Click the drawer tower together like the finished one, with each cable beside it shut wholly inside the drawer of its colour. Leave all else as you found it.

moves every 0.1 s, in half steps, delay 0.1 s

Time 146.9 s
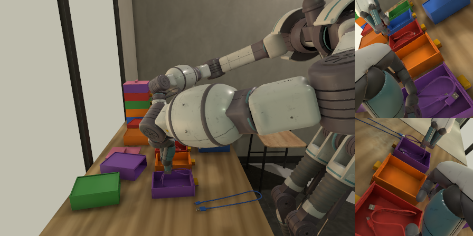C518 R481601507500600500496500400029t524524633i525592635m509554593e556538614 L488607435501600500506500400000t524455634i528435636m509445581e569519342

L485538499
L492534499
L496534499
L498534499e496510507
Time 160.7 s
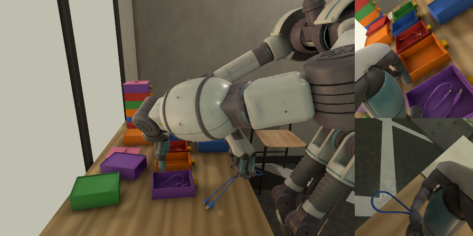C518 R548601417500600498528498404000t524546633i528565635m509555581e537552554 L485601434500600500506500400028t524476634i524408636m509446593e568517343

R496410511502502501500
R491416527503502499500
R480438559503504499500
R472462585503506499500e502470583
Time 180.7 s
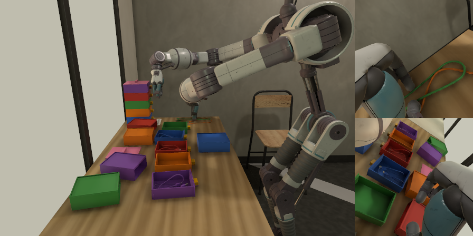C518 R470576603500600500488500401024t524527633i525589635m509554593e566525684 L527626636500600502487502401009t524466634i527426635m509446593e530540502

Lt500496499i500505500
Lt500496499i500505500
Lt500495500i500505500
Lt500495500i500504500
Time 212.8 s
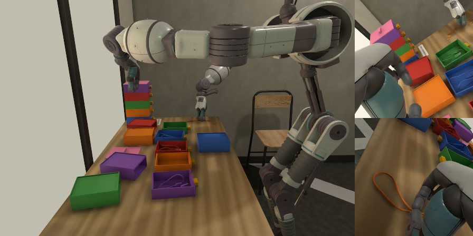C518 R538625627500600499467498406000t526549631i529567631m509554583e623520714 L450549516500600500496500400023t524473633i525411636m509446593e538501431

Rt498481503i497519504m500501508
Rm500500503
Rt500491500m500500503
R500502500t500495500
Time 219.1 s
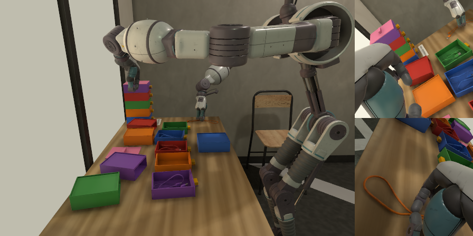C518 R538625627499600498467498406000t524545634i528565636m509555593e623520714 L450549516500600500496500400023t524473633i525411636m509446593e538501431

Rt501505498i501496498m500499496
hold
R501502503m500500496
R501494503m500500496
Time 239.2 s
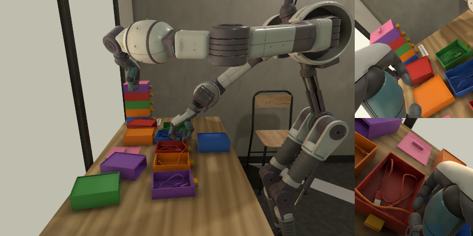C518 R501615521500600500400500504000t524544633i527571635m509555593e559573631 L450549516500600500496500400023t524473633i525411636m509446593e538501431

Ri500496501
Rt500504500i500496500
Rt500504500i500496500
Rt500504500i500496499
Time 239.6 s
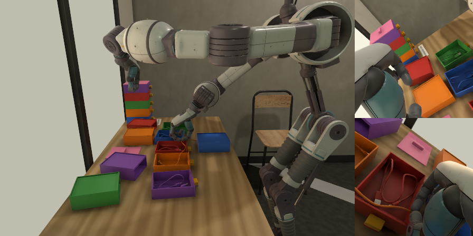C518 R501615521500600500400500504000t524548634i528565635m509555593e559573631 L450549516500600500496500400023t524473633i525411636m509446593e538501431

Rt500501499i500499499
Rt501503498i501497498m500500499
Rt501505497i501494497m500499496
Rt501507497i501493497
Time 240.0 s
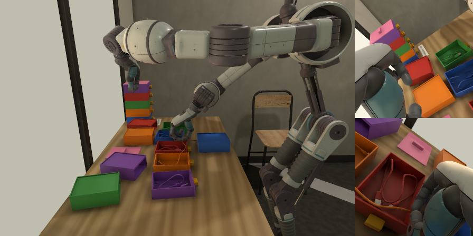C518 R501615521500600500400500503000t524548634i528565635m509555593e559573631 L450549516500600500496500400023t524473633i525411636m509446593e538501431

Rm500500496
Rm500500496
R502500501m500500496
R500480500m500500496e489488501
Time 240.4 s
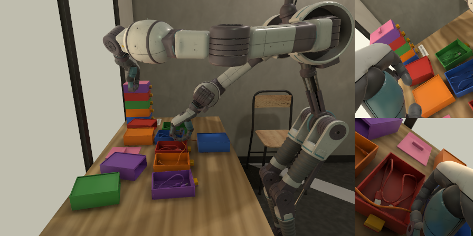C518 R501615521500600500400500504000t524548634i528565636m509554588e559573631 L450549516500600500496500400023t524473633i525411636m509446593e538501431

R500456500m500500496e481482500
R498438499m500500496e480478498
R500436500t501505497i501495497m500500496e480478496
R499432497t501504498i501497498m500501498
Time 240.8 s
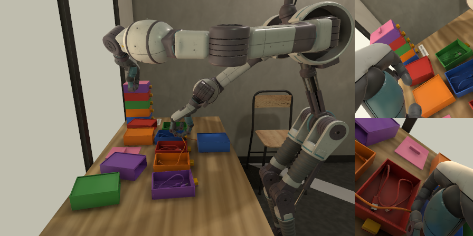C518 R501608521500600500400500504000t524548634i528565636m509554582e556571631 L450549516501600500496500400023t524473633i525411636m509446593e538502431

R498436493m500501500
R496438486t500504498m500501502
R496438482m500500502e473474474
R494438479e470472471
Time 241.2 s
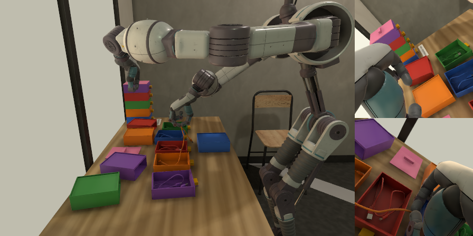C518 R501594520500600500400500504000t524548634i528565636m509555581e552566629 L450549516500600500496500400023t524473633i525411636m509446593e538501431

R492438479e471472472
R494442479m500500501
R495440477
R494446473e472472463
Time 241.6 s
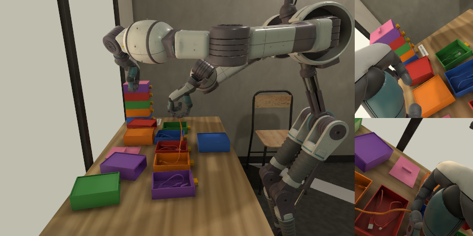C518 R500581516500600500400500504000t524548634i528565636m509555583e547561623 L450549516500600500496500400023t524473633i525411636m509446593e538501431

R493454464502500501500e465456465
R493472451e457438465
R494484441e455426464
R495494437e458426461
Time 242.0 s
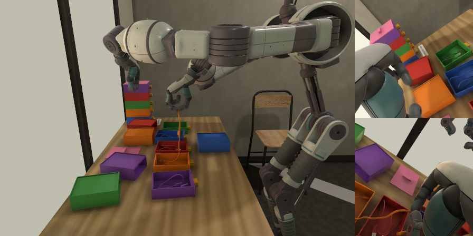C518 R498571508500600501400500503000t524548634i528565636m509555583e540552616 L450549516500600500496500400023t524473633i525411636m509446593e538501431

R494492435t500505498i500496498m500500499e467442453
R494492437t500505497i500495497m500500498e480468445
R494496435i501496498m500500497e490488440
R494494435t501504498i501497498m500500499e495492437
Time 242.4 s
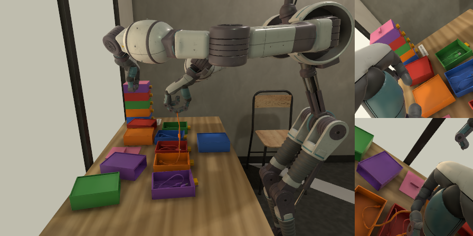C518 R497570495500600501400500504000t524548634i528565636m509555582e533540606 L450549516501600500496500400023t524473633i525411636m509446593e538501431

R494494435m500500501e497492438
R494494435e497490438
R495494437e492472442
R495494439m500500501e487454449
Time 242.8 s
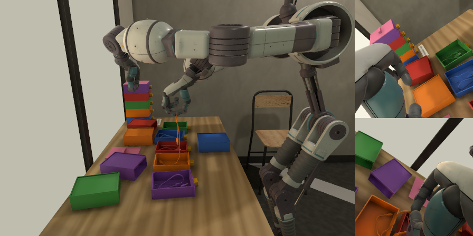C518 R496569481500600501400500504000t524548634i528565636m509555582e532538592 L450549516501600500496500400023t524473633i525411636m509446593e538501431

R495492446i500496498e487446458
R497496465t500505497m500500499e492466474
Ri501495497m500500498
Rm500501497
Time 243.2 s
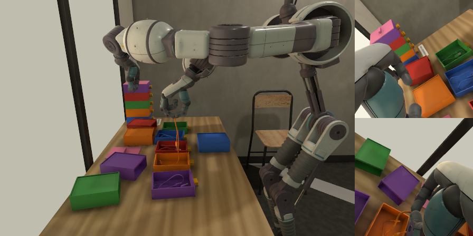C518 R495568470500600502400500503000t524548634i528565636m509555582e530529583 L450549516500600500496500400023t524473633i525411636m509446593e538501431

Rt501504498i501497498m500500499
Rm500500501
Rm500499502
Rm500500502
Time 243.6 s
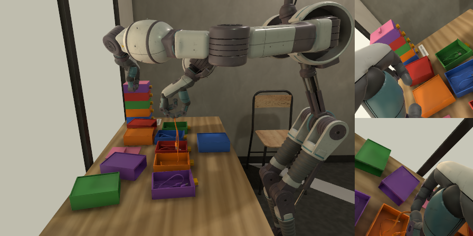C518 R495568470500600501400500503000t524549634i528565636m509555581e530529583 L450549516500600500496500400023t524473633i525411636m509446593e538501431

hold
Rm500500501
R506516502e498496506
R514536503500498500500e501502511
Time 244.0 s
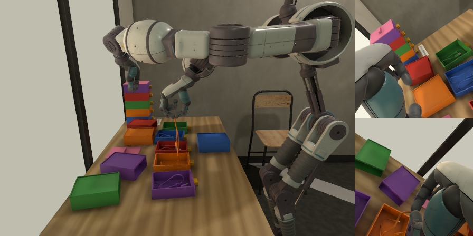C518 R495568470500600501400500503000t524549634i528565636m509555583e530529583 L450549516500600500496500400023t524473633i525411636m509446593e538501431

R520552502e504518512
R525558502498496499500e509528511
R525560502498496499500e509532511
R522556503
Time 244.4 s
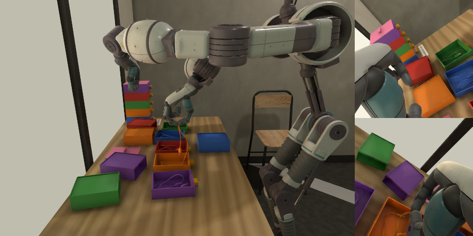C518 R499578470500600501400500502000t524549634i528565636m509555583e530532585 L450549516501600500496500400023t524473633i525411636m509446593e538501431

R511558506500498500500
R492556506
R475554506500498500500
R466552506e506514508
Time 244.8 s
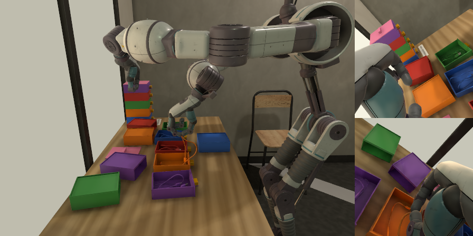C518 R501589471500600500400500500000t524549634i528565636m509555583e532538587 L450549516500600500496500400023t524473633i525411636m509446593e538501431

R460548506t500504498i500496498e504510506
R458546505i500495498m500500499e503510503
R456544506t501505497i501495497m500500498e504512501
R454540506t501506497i501494497m500501497e504510499
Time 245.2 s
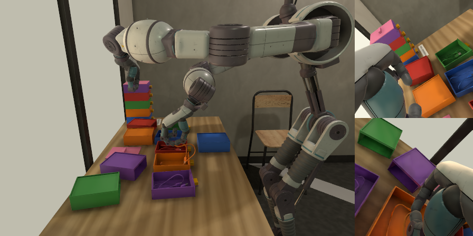C518 R493600472500600500400500499000t524548634i528565636m509555583e533541587 L450549516500600500496500400023t524473633i525411636m509446593e538501431

R456536504e505510497
R465536503t501507496i501494496m500501498e506512496
R485536501e507514498
R504532499e508516501
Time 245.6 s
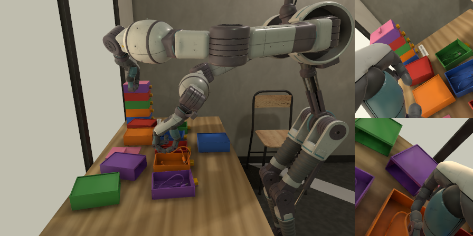C518 R484608473500600501400500499000t524548634i528565636m509556580e534543586 L450549516500600500496500400023t524473633i525411636m509446593e538501431

R517530499i501494497e508518503
R521530501t501505498i501496498e507518504
R516530501t501503498i501497498m500499501e508516503
R515532501m500499502e510516501
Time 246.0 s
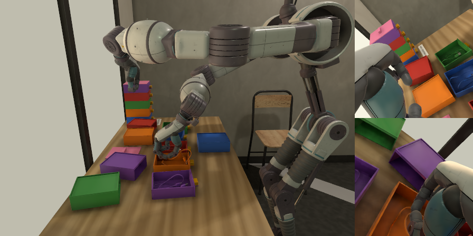C518 R486615473500600500400500499000t524548634i528565636m509556579e536547586 L450549516500600500496500400023t524473633i525411636m509446593e538502431

R515532501m500499503e511516499
R515532501t500504498e509518499
R511524499m500500502e506512500
hold
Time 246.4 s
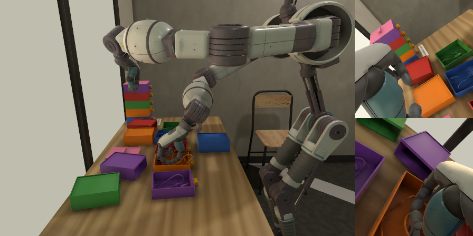C518 R489621473500600500400500499000t524548634i528565636m509555582e538550586 L450549516500600500496500400023t524473633i525411636m509446593e538501431

hold
hold
hold
hold
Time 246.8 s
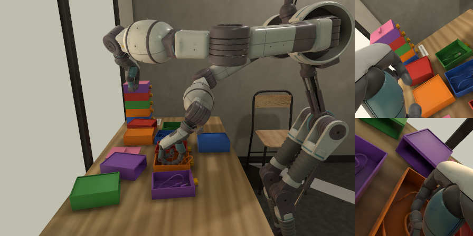C518 R490623473500600500400500499000t524548634i528565636m509555583e538551586 L450549516500600500496500400023t524473633i525411636m509446593e538501431

R500492500
R500482500
R500482500
hold
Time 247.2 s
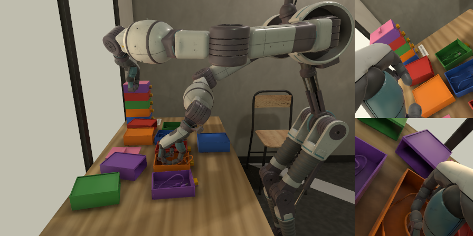C518 R490621473500600500400500499000t524548634i528565636m509555583e538550586 L450549516500600500496500400023t524473633i525411636m509446593e538501431

R500500500t500501499i500500499m500499502
Rt500492500i499509500m500499506
Rt500484502i498518500m500499509
Rt500484500i497518500m500500507
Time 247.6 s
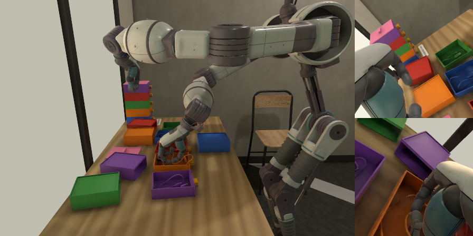C518 R490620473500600500400500499000t524547633i528567635m509554585e538550587 L450549516500600500496500400023t524473633i525411636m509446593e538501431

Rm500501504
hold
hold
hold
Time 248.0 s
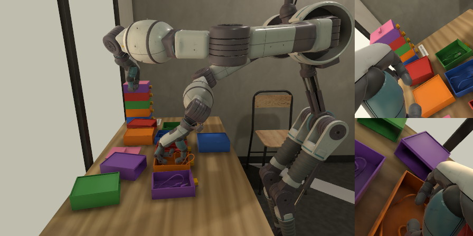C518 R490620473500600500400500499018t524532633i525585635m509555592e538550587 L450549516500600500496500400023t524473633i525411636m509446593e538501431

hold
hold
R500490500
R500476500
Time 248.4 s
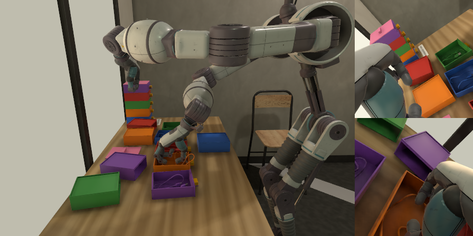C518 R490620473500600500400500499018t524531633i525585635m509555593e538550587 L450549516500600500496500400023t524473633i525411636m509446593e538501431

R500464500
R500460500e490480505
R501454503e487476508
R504446506e485474512
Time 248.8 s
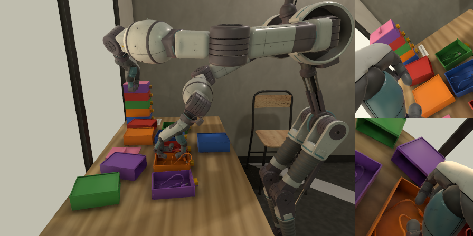C518 R490612473500600500400500499018t524531633i525585635m509555593e536547587 L450549516500600500496500400023t524473633i525411636m509446593e538501431

R515442513e487476521
R524440523e488478530
R529446527e492482531
R525456525e493486527
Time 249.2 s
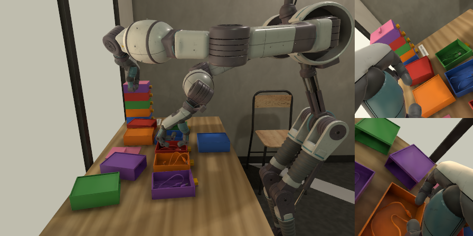C518 R494600477499600500400499499018t524531633i525585635m509555593e533542592 L450549516500600500496500400023t524473633i525411636m509446593e538501431

R516472516e494488517
R506492506
hold
R501500498
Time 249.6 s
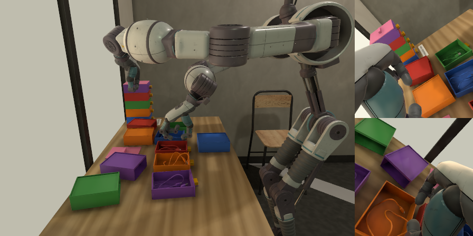C518 R496595480500600500400500499018t524531633i525585635m509555593e532540596 L450549516500600500496500400023t524473633i525411636m509446593e538502431

hold
Rt500501500i500499500
R500502500500490500500
R503506499498480499500
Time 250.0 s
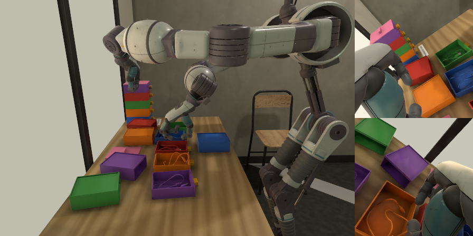C518 R497595480500600500400500499018t524532633i525585635m509555593e532540595 L450549516500600500496500400023t524473633i525411636m509446593e538501431

R503510499498470499500i500499500
R505512497500464500500t500503499i500497499m500500498
R505510497500460500500t501505498i501495498m500499496e498486533
R506510496498460499500t500500501i500500501m500500501e495484534
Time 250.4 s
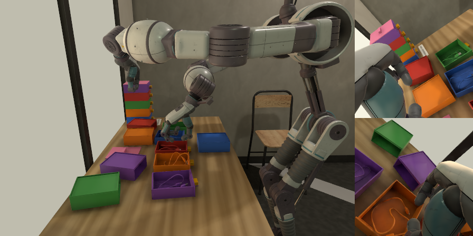C518 R497597479500600500403500476015t524534633i526583635m509555592e532540600 L450549516500600500496500400023t524473633i525411636m509446593e538502431

R503508499498460499500t500498501i500502501
R504512499499460497500
R503510497499462497500
R503510497498462499500
